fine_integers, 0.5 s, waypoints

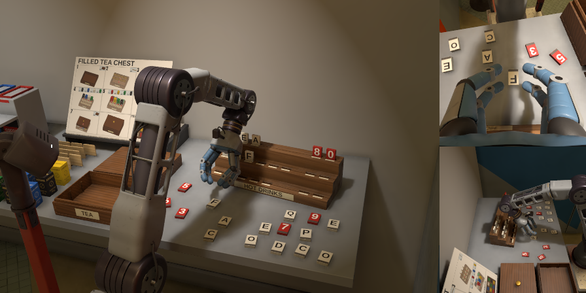R 691 -67 857, -63 13 -76, 18 98 2, 34, tips 18 -25 147, 18 25 147, -18 25 147, -18 -25 147. Base. Camera -333 -499 1510, 83 34 -44, 35 -94 -6
69056,-6718,85731,-2152,-24339,-993,3354,1842,-2478,14675,1842,2475,14686,-1842,2491,14686,-1842,-2468,14695,0,0,0

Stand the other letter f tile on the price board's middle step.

68442,-6465,80847,-1924,-21885,-926,3396,1842,-2499,14679,1842,2510,14694,-1842,2458,14710,-1842,-2516,14721,8,20,0
